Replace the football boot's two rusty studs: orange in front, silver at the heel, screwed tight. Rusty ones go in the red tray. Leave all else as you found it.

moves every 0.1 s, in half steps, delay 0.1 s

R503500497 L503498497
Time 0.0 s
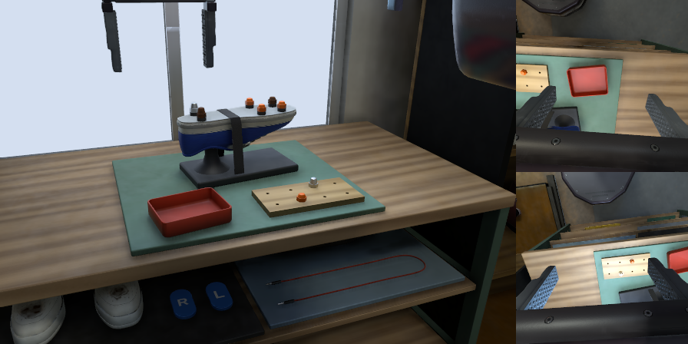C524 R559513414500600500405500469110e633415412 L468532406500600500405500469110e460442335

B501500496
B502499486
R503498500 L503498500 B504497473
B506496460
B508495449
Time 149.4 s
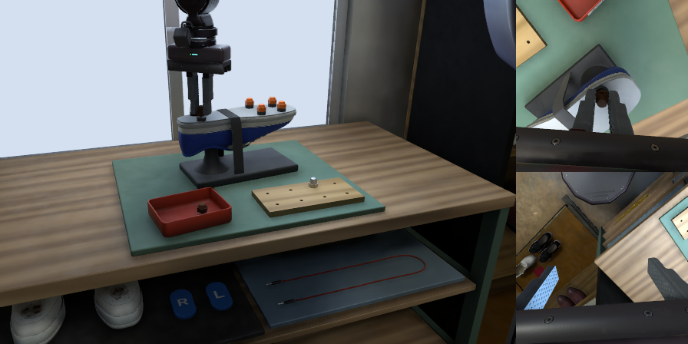C524 R611513428500600500404500527110e672415385 L472566470499600500402499518015e470465403

L503498497500404500511
L503498497501442499500
hold
L501498496500498500500
L500498497500508500500
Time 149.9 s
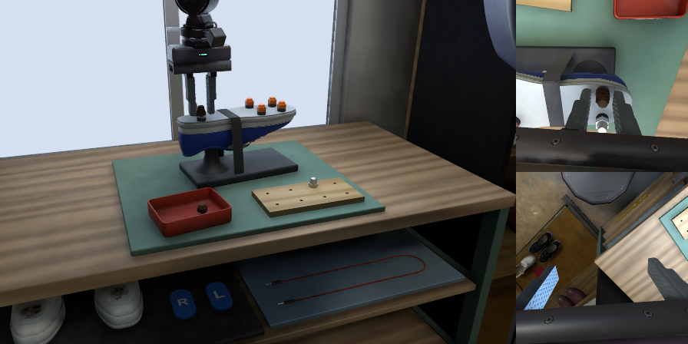C524 R611513428500600500404500528110e672415385 L473566470500600500408500462026e469466402

L500498497500548500500
L500496497500592500500
L501496496500612500500
L503498497500616500500
L501498499500616500500
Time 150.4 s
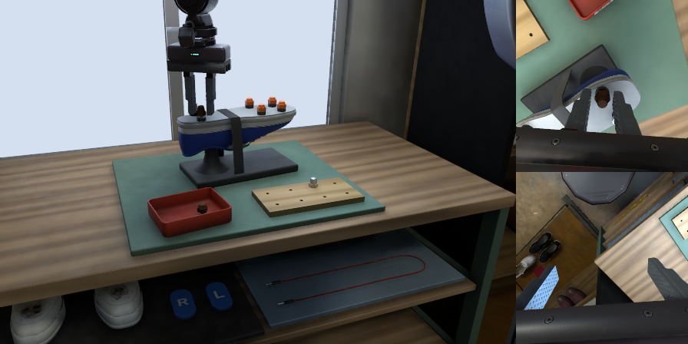C524 R611513428500600500404500528110e672415385 L473566470500600500409500541026e470464403

L500498497500616500500
L500498497500616500500
L503498497500616500500
L501498496500616500500
L500496497503616500500
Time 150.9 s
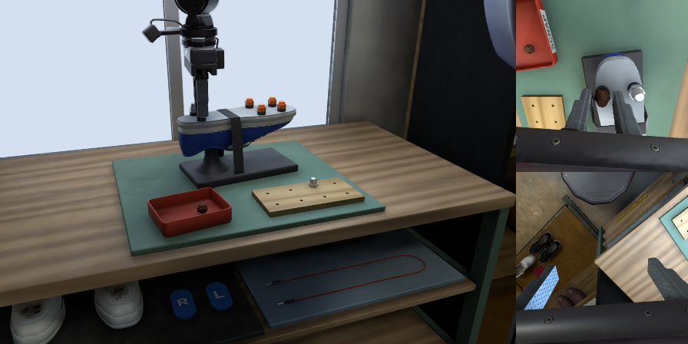C524 R611513428500600500404500527110e672415385 L472566470500600499497501600026e471461405

L500496497501616499500
L503498497500616500500
L501498499500616500500
L501498496500608500474
L500498497501570499500
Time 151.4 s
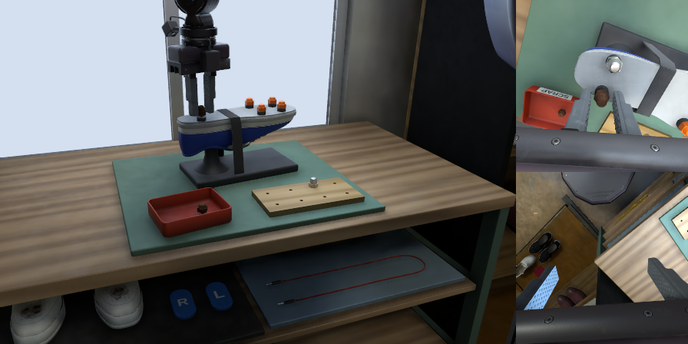C524 R611513428500600500404500527110e672415385 L472566470500600499587500549026e474455407

L503498497501528499500
hold
hold
hold
hold
hold
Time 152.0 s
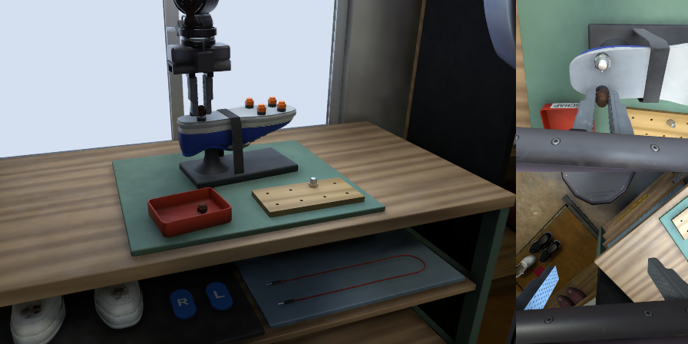C524 R611513428500600500404500527110e672415385 L472566470500600500592500538015e474454407

hold
L501496499501470501500
L501496499501438501500
L501496499500412500500
L500496497500392500500
L500496497501384501500
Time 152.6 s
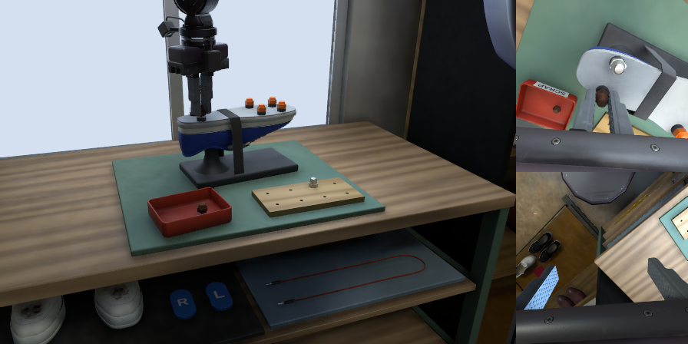C524 R611513428500600500404500527110e672415385 L472566470501600500561500580015e473457406

L500496497501384501500
L500496497500384500500
L501496496500384500500
L501496496499384501500
L501496496499384501500
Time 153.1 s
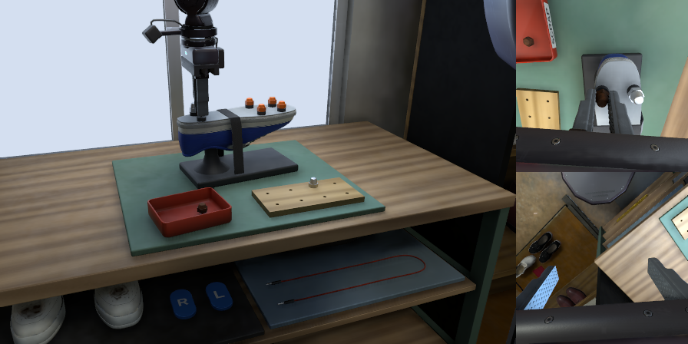C524 R611513428500600500404500528110e672415385 L472566471500600500445500584015e470463403

L501496496500384500500
L501496496500384500500
L501494496500384500500
L501494496500386500500
L501494496500402500500
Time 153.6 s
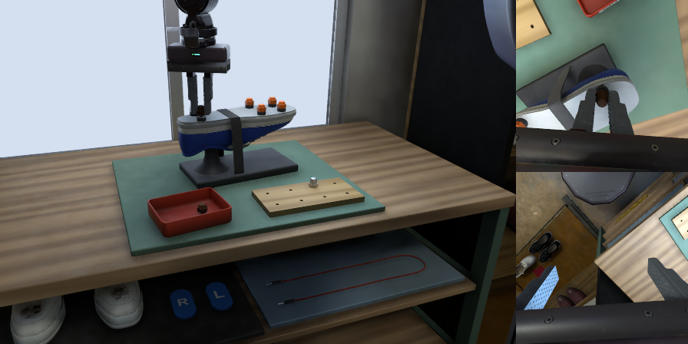C524 R611513428500600500404500528110e672415385 L472566471500600500400500499015e470465402

L501492496500426500500
L503496497500458500500
hold
hold
hold
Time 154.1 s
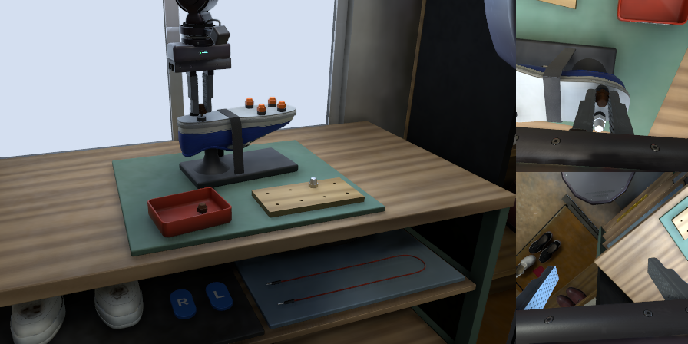C524 R611513428500600500404500527110e672415385 L472565471500600500411500455015e469466402

L501486496500504500500
L502472493500508500500
L500454486500514500500
L498446472500520500500
L493478446500524500500
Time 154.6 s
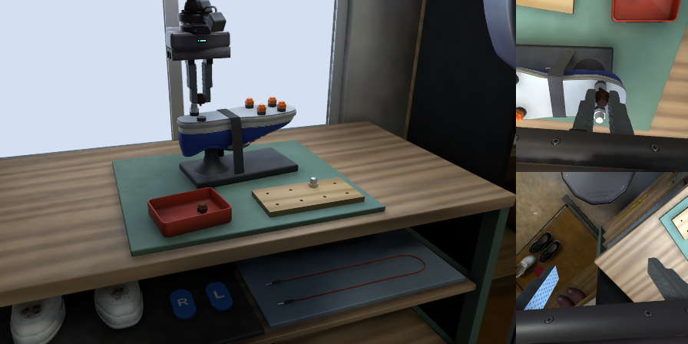C524 R611513428500600500404500528110e672415385 L472557468500600500407500464015e470461398

L489520422500524500500
L488546415500522500500
L487554418500520500500
L489556419500520500500
L489556419500520500500
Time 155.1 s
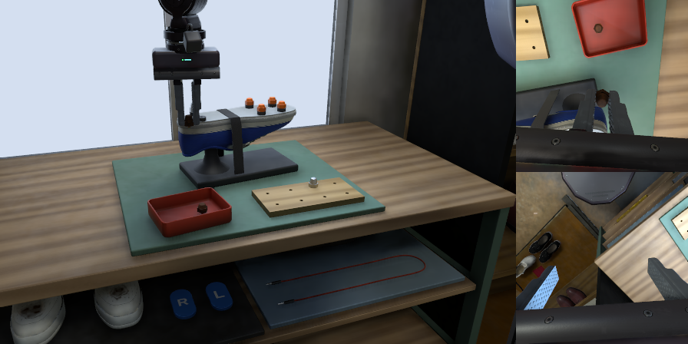C524 R611513428500600500404500527110e672415385 L468568446500600500401500485015e472451388

L489556422500518500500
L489556425500518500500
L491554436500516500500
L494552450500512500500
L496542470500508500500
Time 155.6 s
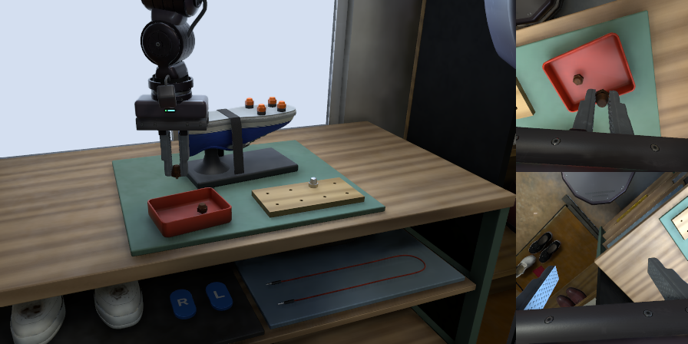C524 R611513428500600500404500527110e672415385 L465584428500600500400500501015e472451387

L499528487
L500514494
L501502496
hold
hold
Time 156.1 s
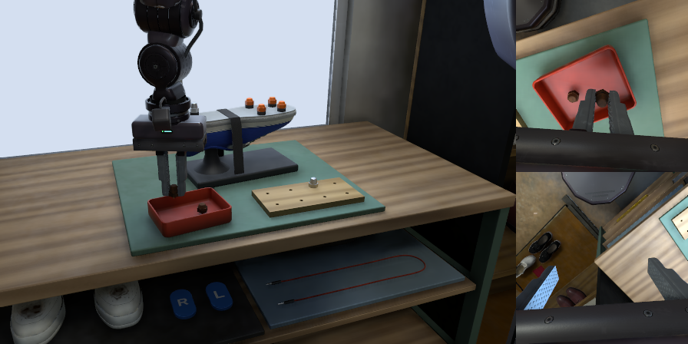C524 R611513428500600500404500528110e672415385 L465588426500600500400500502015e471453389

hold
hold
L501498501
hold
hold
hold
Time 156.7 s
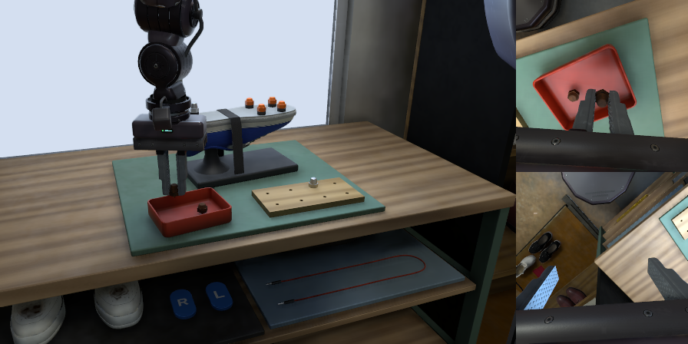C524 R611513428500600500404500527110e672415385 L465588427500600500400500502015e471453389

L501506499
L501514499
L501524496
L501532496
L503532497
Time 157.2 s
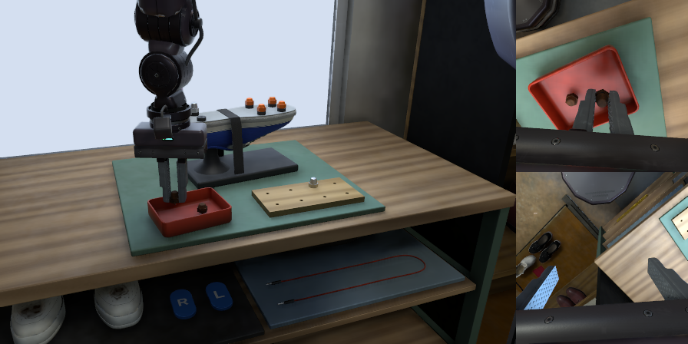C524 R611513428500600500404500527110e672415385 L465594427500600500400500502015e470457391

L500526497
L500518497
L501512499501500501511
hold
hold
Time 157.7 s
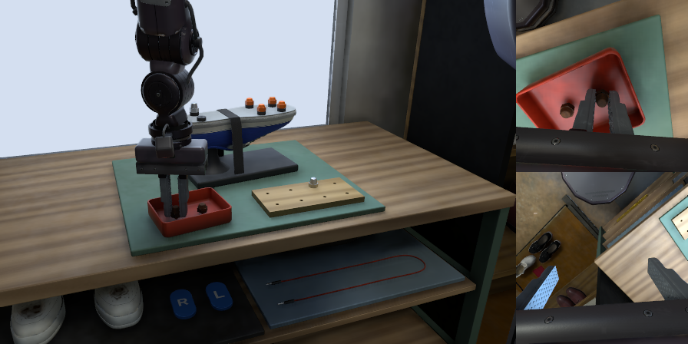C524 R611513428500600500404500527110e672415385 L465599427500600500400500502015e469461394

hold
hold
hold
hold
hold
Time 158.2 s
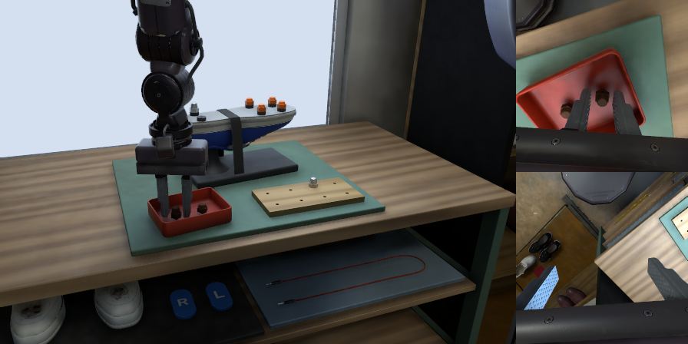C524 R611513428500600500404500528110e672415385 L465599427500600500400500502026e469461394

hold
L501488496
L501476496
L501458499
L506444500
L527444510500506500500
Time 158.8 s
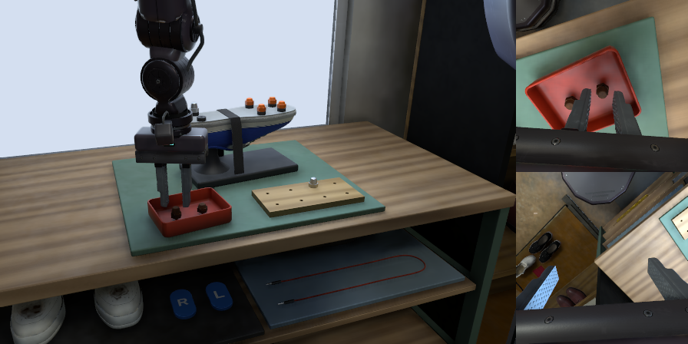C524 R611513428500600500404500527110e672415385 L466590427500600500400500502026e471455390

L553454524500512500500
L573474535500516500500
L583492543500518500500
L587500544499518499500
L588500543500518500503
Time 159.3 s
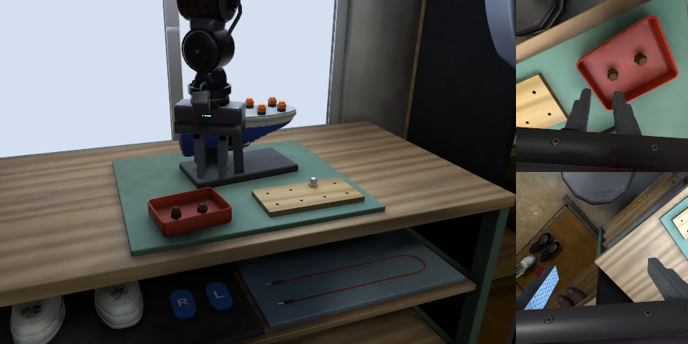C524 R611513428500600500404500528110e672415385 L483584436500600500401500515026e471454390

L588498540500520500500
L588498540500520500500
L588498543500518500500
L588500543500518500500
L587500541500520500500
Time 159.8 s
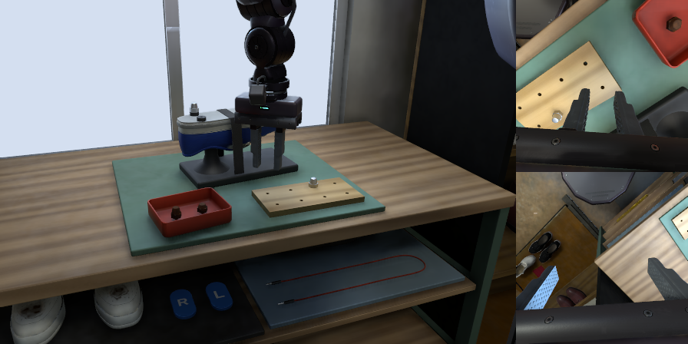C524 R611513428500600500404500528110e672415385 L510584449500600500406500535029e469472404

L585500540500518500500
L576504535501516499500
L560508528500514500500
L538512516500508500500
L518514507
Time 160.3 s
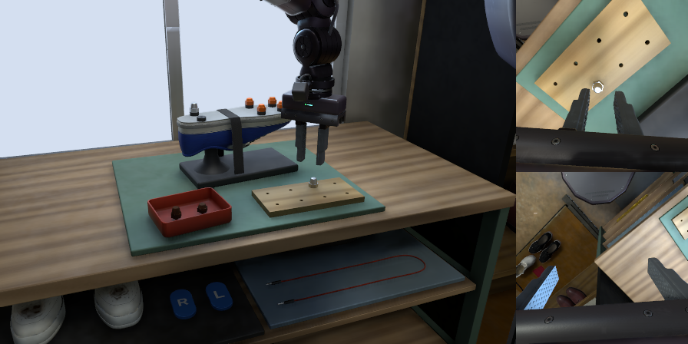C524 R611513428500600500404500528110e672415385 L528586458500600500412500547029e473490417

L507510499
L501502496
hold
L500498497501502501500
hold
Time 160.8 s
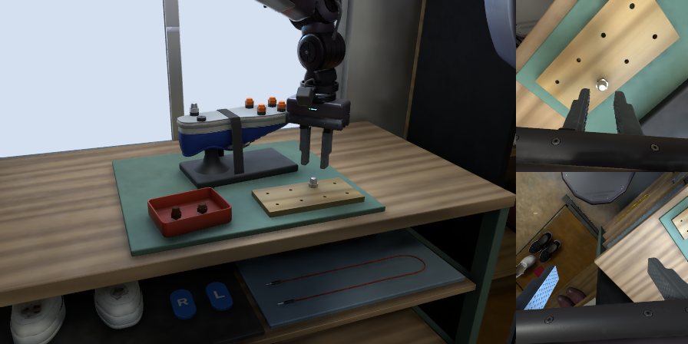C524 R611513428500600500404500527110e672415385 L528588459500600500412500548029e474491417

L501498499500500500500
hold
L501500499
L501506499
L500514497
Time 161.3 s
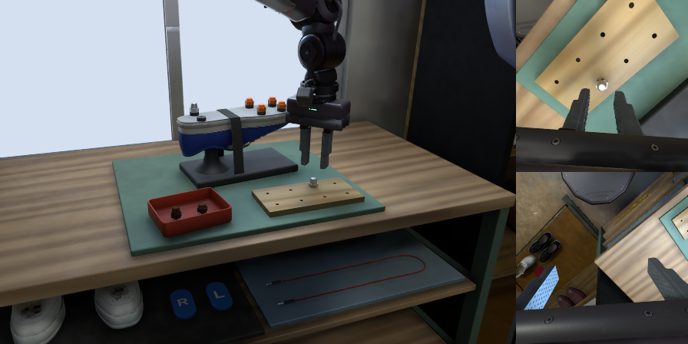C524 R611513428500600500404500528110e672415385 L528588459500600500412500548029e474492417

L500526497500498500500
L501534499
L501530499
L500524497
L503516497
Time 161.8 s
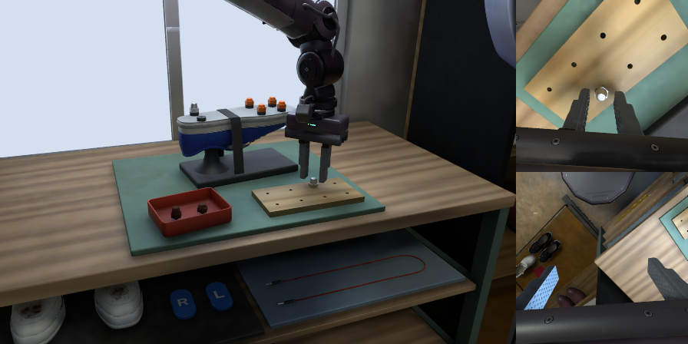C524 R611513428500600500404500527110e672415385 L528597459500600500412500547029e475495418

L500512497
L500506497
hold
hold
L501498499500500500471
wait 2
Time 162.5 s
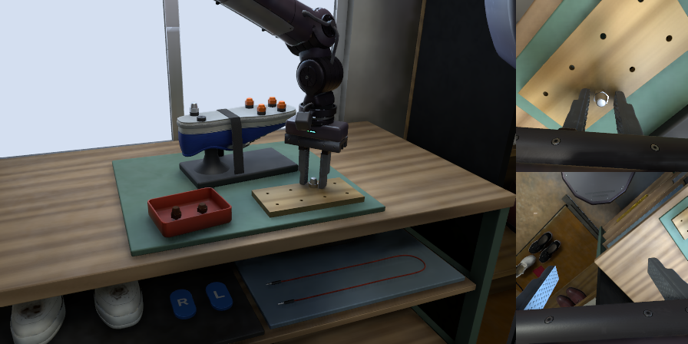C524 R611513428500600500404500527110e672415385 L528598459500600500412500547029e475496419

hold
hold
hold
hold
hold
L501488496
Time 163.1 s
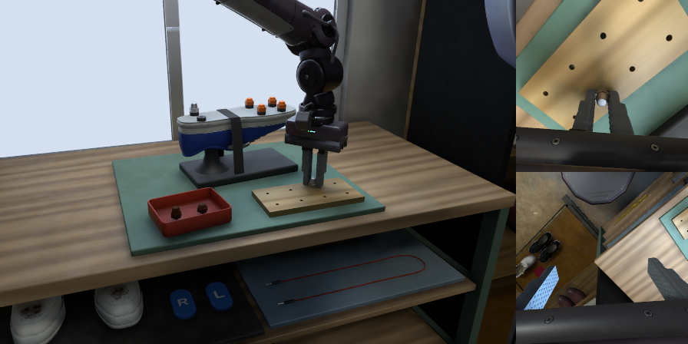C524 R611513428500600500404500527110e672415385 L528598459500600500412500547015e475496419

L501474496
L499454499
L494438500500496500500
L474428505500488500500
L450424509500478500500
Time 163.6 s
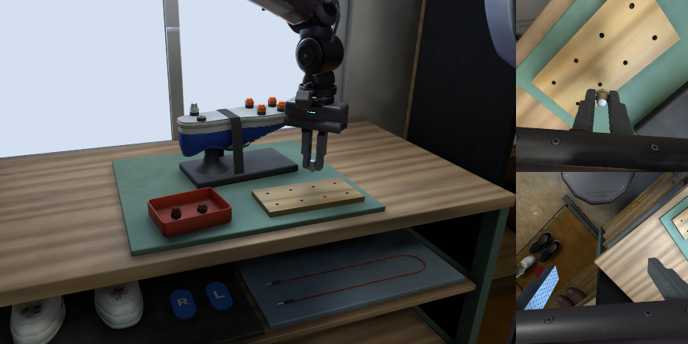C524 R611513428500600500404500527110e672415385 L527587459500600500411500545015e474492417

L430430511500468500500
L419436514500462500500
L416438517500460500500
L416438517500462500500e492462463
L416438517500462500500
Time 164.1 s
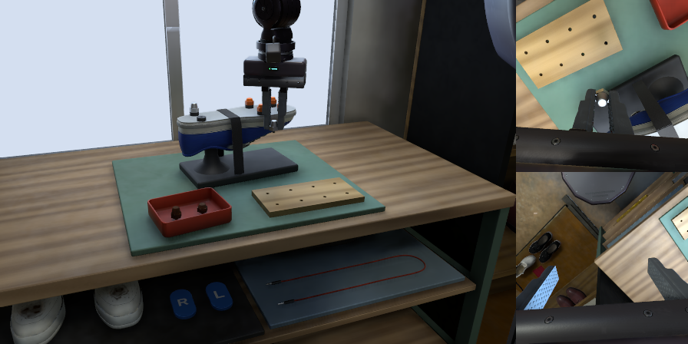C524 R611513428500600500404500528110e672415385 L503567464501600500401501510015e469473404

L415440515501460501500
L412444515500460503500e502464482
L411452517499460501500e507460496
L416474514500462500500e508464503
L428494514501466501500e507478510
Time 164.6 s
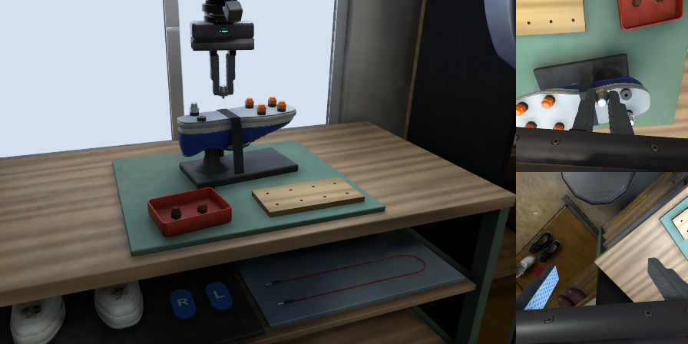C524 R611513428500600500404500527110e672415385 L481554469500600500403500475015e469465399

L453508509501478501500e504494513
L482518501
L497512497500498500500
hold
hold
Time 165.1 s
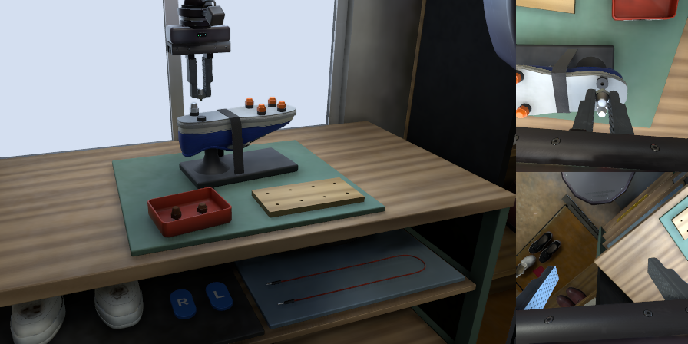C524 R611513428500600500404500527110e672415385 L472557471500600500408500462015e470462401

hold
hold
hold
L501506499
L501514499
L500526497
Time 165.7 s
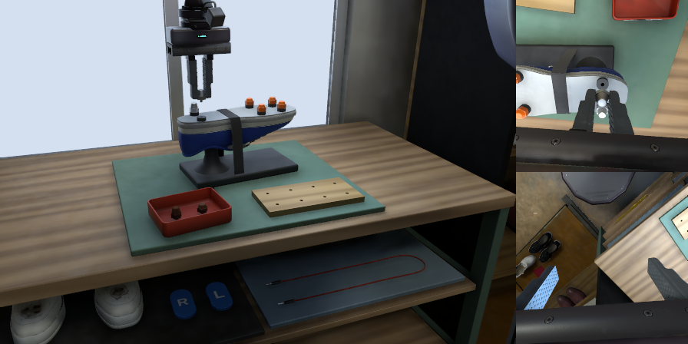C524 R611513428500600500404500527110e672415385 L472559471500600500407500462015e470463401

L500532497
L501526499
L501516499501500501500
L500510497
L501506496
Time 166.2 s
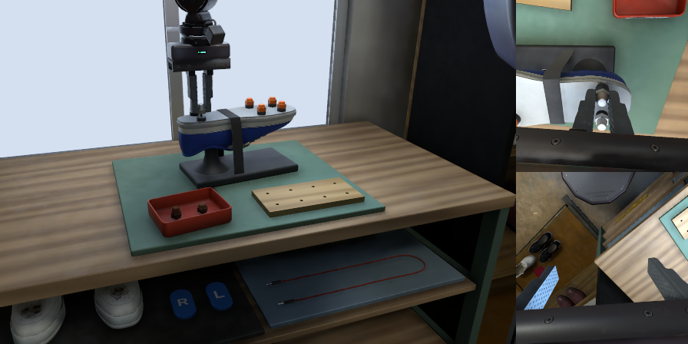C524 R611513428500600500404500527110e672415385 L472566471500600500407500462015e470465403

L501502496
hold
hold
L503502497499542501500
L503502497499586501500
L503502497499606499500
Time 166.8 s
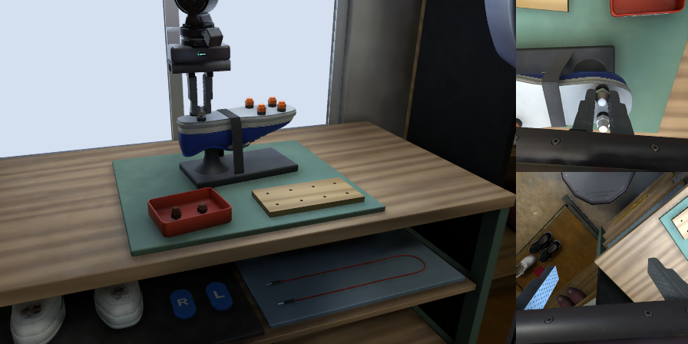C524 R611513428500600500404500528110e672415385 L472566471500600500403500474015e470465403

L503502497500614500500
L501502496500618500500
L501502496499618501500
L501502496500618503500
L501502496501618501500
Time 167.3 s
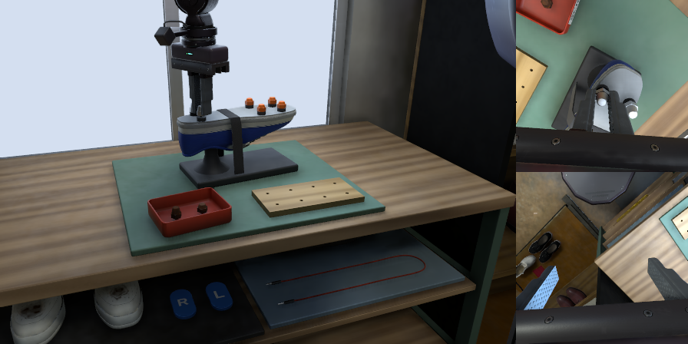C524 R611513428500600500404500528110e672415385 L473566471500600500431500572015e471462404

L500502497500618500500
L500502497500616500500
L500502497501616501500
L500502497501618501500
L500502497500618500500
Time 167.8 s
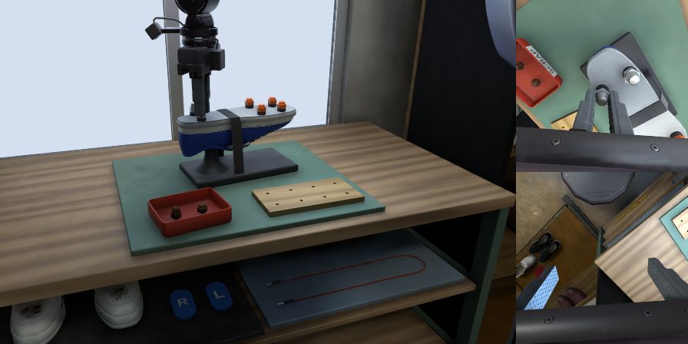C524 R611513428500600500404500527110e672415385 L473566470500600500545500590015e473456407

L499502499500618500500
L499502499501618499500
L499502499501618499500
L499502499500618500500
L499502499500618500500e525468526
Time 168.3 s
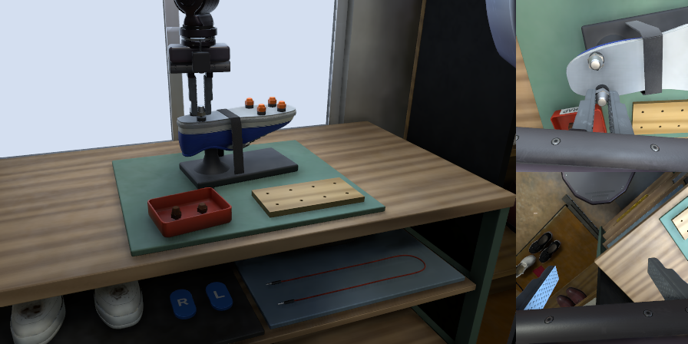C524 R611513428500600500404500527110e672415385 L472566470500600499600500499015e478449411

L500502500501618499500
L500502500500618500500
L500502500500618500500
L500502500500616500500
L500502500500610500500
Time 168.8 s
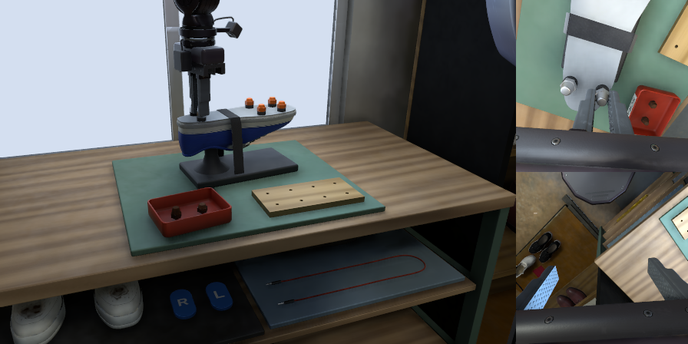C524 R611513428500600500404500527110e671415385 L472566470500600500542500409015e486440418

L501502499499596499500
L501502499500558500500
L501502499500520500500
hold
hold
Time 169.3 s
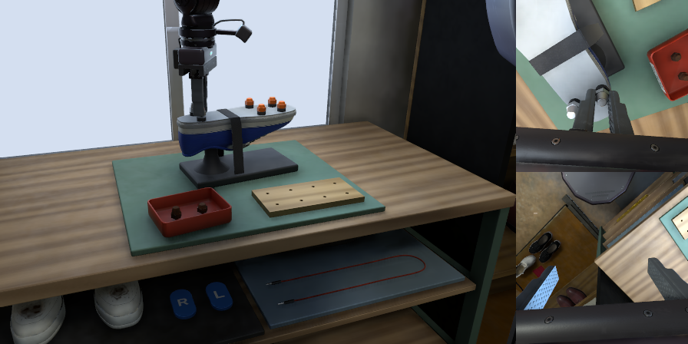C524 R611513428500600500404500528110e672415385 L472566471500600500487500401015e490438422

L501498499
hold
hold
hold
hold
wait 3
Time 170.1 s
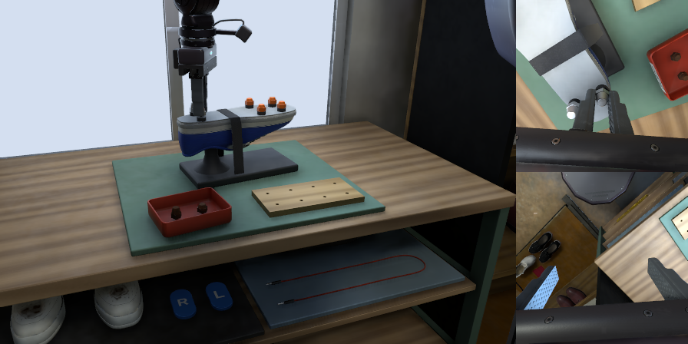C524 R611513428500600500404500527110e672415385 L472566471500600500487500401015e490438421

L501498496500500500511
hold
hold
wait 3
L501498499
L501498499500474500500
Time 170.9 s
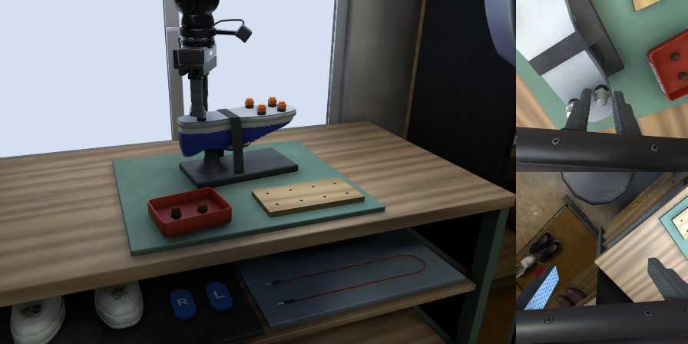C524 R611513428500600500404500528110e672415385 L472566470500600500487500401026e490438421

L503500497500436500500
L503500497500406500500
L501500496500392500500
L500498497501386501500
L501498496501384501500
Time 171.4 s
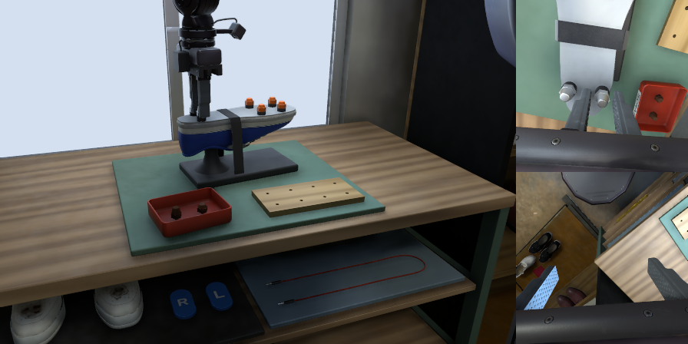C524 R611513428500600500404500527110e672415385 L472566470500600499559499419026e484442417

L503498497500384500500
L503498497500384500500
L503496497500384500500
L503496497500384500500
L503498497501384501500
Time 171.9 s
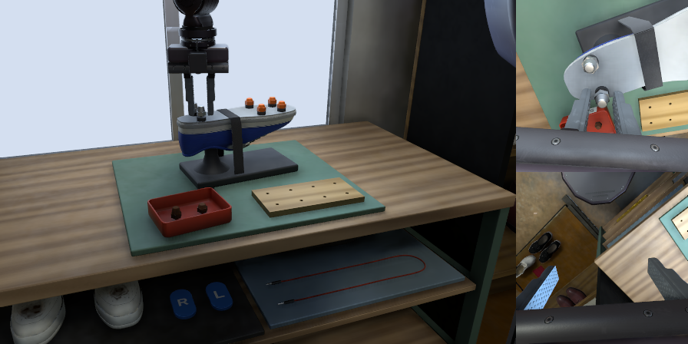C524 R611513428500600500404500528110e672415385 L472566471501600500596499528026e476451409

L501498496499384501500
L500498497500384500500
L501498499500384500500
L503498497500384500500
L503498497500384500500
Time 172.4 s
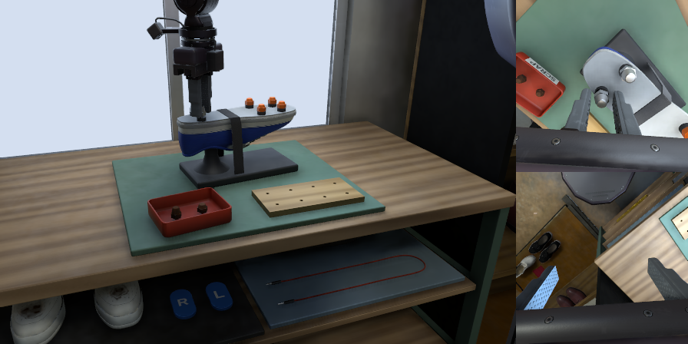C524 R611513428500600500404500528110e672415385 L473566471501600500517500599026e472458405

L500498497499384501500
L500498497499384501500
L500498497500384500500
L501496499501384501500
L501498496500384500500
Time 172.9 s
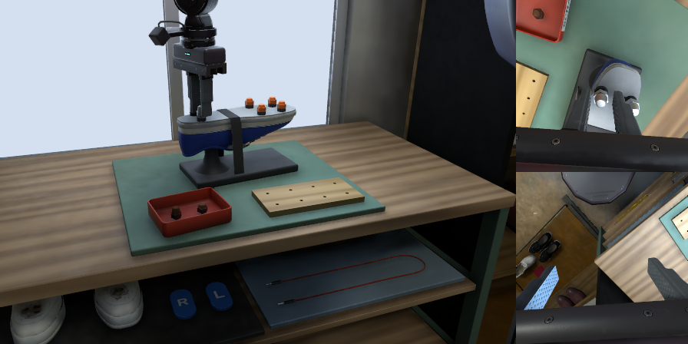C524 R611513428500600500404500528110e672415385 L472566471500600500419500558026e470463404

L501498496500384500500
L501498496500390500500
L503498497500398500474
L503498497500426500500
L501498499500464500500
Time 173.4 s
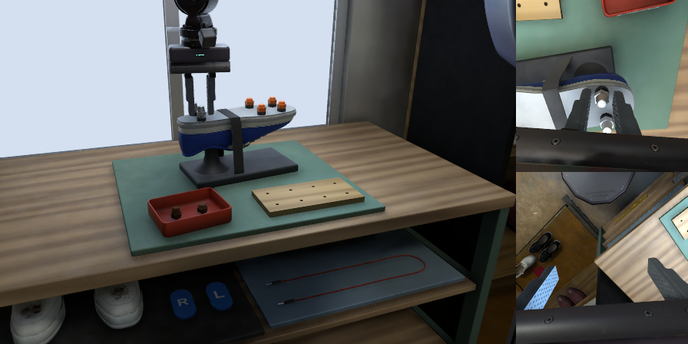C524 R611513428500600500404500528110e672415385 L472566471500600500406500467026e470465403

L500498497500488500500
hold
hold
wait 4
L503496494
hold
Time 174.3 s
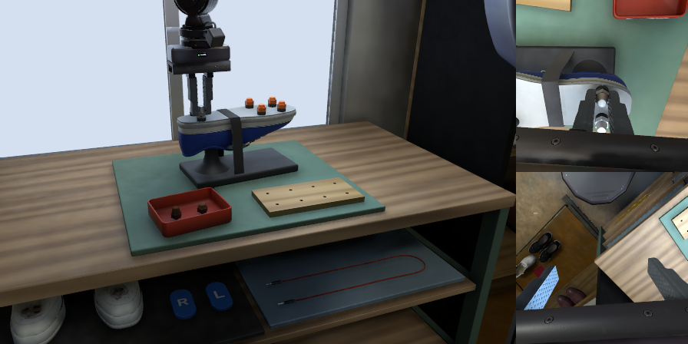C524 R611513428500600500404500528110e672415385 L472566471500600500407500462015e470465403

hold
hold
L503496494500542500500
L503496494500586500500
L503496494500606500500
